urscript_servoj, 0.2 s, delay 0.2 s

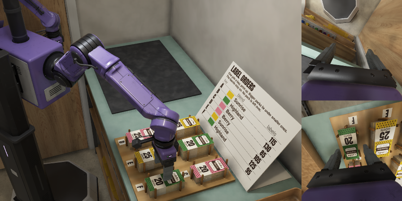R joints 19 141 80 77 7 -74 -36, -16 -760 964, 0 0 -100, 57 82 0, 69. L joints 168 16 31 141 -19 -48 51, 310 130 935, 0 0 -100, 26 97 0, 94. Torso joints 693. Base. Camera -640 -1158 1831, 64 46 -62, 58 -81 0
servoj([0.3230, 2.4605, 1.3972, 1.3466, 0.1159, -1.2860, -0.6350]) # right
rq_move(69) # right
servoj([2.9265, 0.2854, 0.5368, 2.4557, -0.3311, -0.8372, 0.8904]) # left
rq_move(0) # left
set_torso([0.693])
set_base([0.000, 0.000, 0.0000])

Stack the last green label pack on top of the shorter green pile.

servoj([0.0431, 2.5587, 1.3525, 1.5001, 0.4350, -1.2552, -0.8408]) # right
rq_move(13) # right
servoj([2.9293, 0.2906, 0.5321, 2.4585, -0.3325, -0.8384, 0.8875]) # left
set_base([0.000, 0.000, -0.0002])
